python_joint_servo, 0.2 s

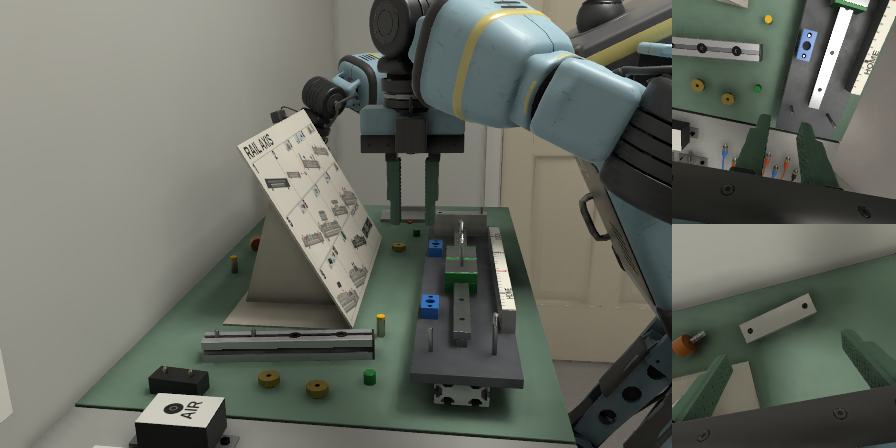R joints 126 32 -109 81 -96 64 53, 663 -212 948, 38 -1 -93, -2 -100 0, 108. L joints 122 79 -73 123 -76 109 -43, 370 381 1066, 0 0 -100, -100 0 0, 27. Torso joints 418. Base. Camera 325 1100 1268, 18 -94 -28, -98 -17 -3
right.servo_j([2.206, 0.566, -1.908, 1.412, -1.682, 1.116, 0.918])
right.gripper.move(0.108)
left.servo_j([2.134, 1.371, -1.281, 2.152, -1.319, 1.897, -0.743])
left.gripper.move(0.027)
torso.move(0.418)
base.move(0.000, 0.000, 0.000)

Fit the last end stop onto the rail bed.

right.servo_j([2.170, 0.620, -1.903, 1.459, -1.777, 0.959, 0.797])
left.servo_j([2.133, 1.372, -1.281, 2.152, -1.319, 1.896, -0.744])
